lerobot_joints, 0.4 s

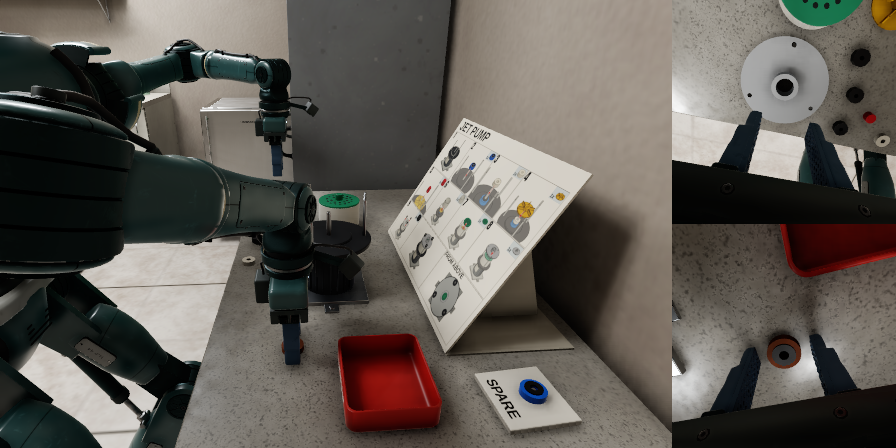R joints 95 36 -114 106 -92 68 -111, 429 -137 14, 1 1 -100, 1 -100 -1, 50. L joints 119 73 -118 117 98 -86 43, 384 332 140, 0 0 -100, 1 -100 0, 44. Torso joints 324. Base. Camera 458 -615 404, 6 92 -40, 100 -7 0
{"right_j1.pos": 94.7, "right_j2.pos": 35.5, "right_j3.pos": -114.0, "right_j4.pos": 105.7, "right_j5.pos": -92.2, "right_j6.pos": 67.8, "right_j7.pos": -110.8, "right_grip.pos": 45, "left_j1.pos": 119.2, "left_j2.pos": 72.7, "left_j3.pos": -117.8, "left_j4.pos": 117.3, "left_j5.pos": 97.6, "left_j6.pos": -86.5, "left_j7.pos": 43.0, "left_grip.pos": 40, "t1.pos": 324.5, "forward.pos": 0.0, "left.pos": 0.0, "turn_left.pos": 0.0}

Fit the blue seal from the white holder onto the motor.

{"right_j1.pos": 100.6, "right_j2.pos": 37.6, "right_j3.pos": -109.7, "right_j4.pos": 105.0, "right_j5.pos": -85.1, "right_j6.pos": 74.7, "right_j7.pos": -112.0, "right_grip.pos": 45, "left_j1.pos": 119.2, "left_j2.pos": 72.6, "left_j3.pos": -117.8, "left_j4.pos": 117.3, "left_j5.pos": 97.6, "left_j6.pos": -86.4, "left_j7.pos": 43.0, "left_grip.pos": 40, "t1.pos": 324.5, "forward.pos": 0.0, "left.pos": -0.1, "turn_left.pos": 0.0}
